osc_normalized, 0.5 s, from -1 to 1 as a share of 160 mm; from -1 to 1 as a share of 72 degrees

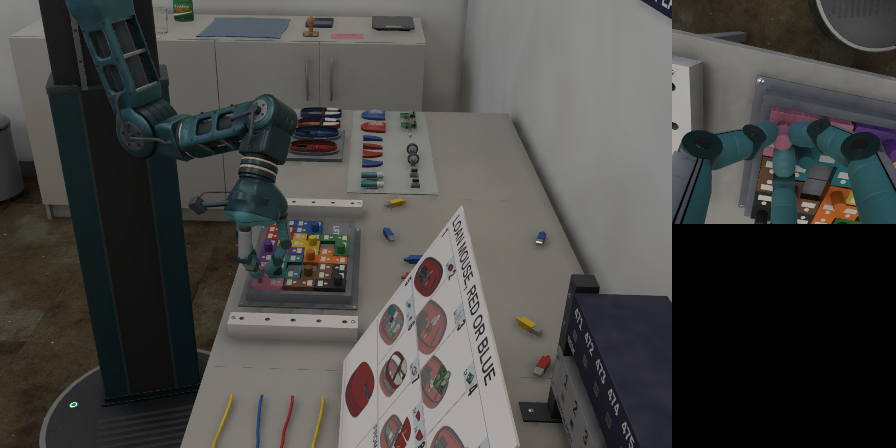R 375 226 59, 1 1 -100, -82 58 0, 10, tips 0 -14 152, 11 6 152, -11 6 153. Base. Camera 1399 95 687, -85 22 -47, 24 97 0

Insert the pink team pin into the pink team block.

[0.000, 0.001, -0.068, 0.000, 0.000, 0.000, 1.00, 0.000, 0.000, 0.000, 0.000, 0.000, 0.000, 0.000, 0.000, 0.000, 0.000, 0.000, 0.000]
